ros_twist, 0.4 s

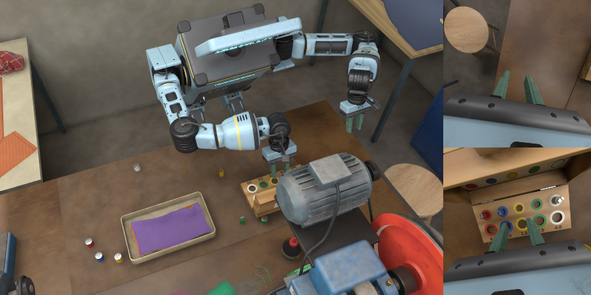R 579 12 85, 26 0 -97, 0 -100 0, 38. L 511 361 112, 27 0 -96, 0 -100 0, 32. Base. Camera 1249 -464 1239, -58 22 -78, 37 93 -1

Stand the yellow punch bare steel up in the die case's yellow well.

right_twist: {linear: {x: -0.096, y: -0.148, z: 0.001}, angular: {x: 0.00, y: 0.00, z: 0.00}}
right_gripper: {position: 0.038}
left_twist: {linear: {x: 0.000, y: 0.000, z: 0.000}, angular: {x: 0.00, y: 0.00, z: 0.00}}
left_gripper: {position: 0.032}
cmd_vel: {linear: {x: 0.000, y: 0.000}, angular: {z: 0.000}}
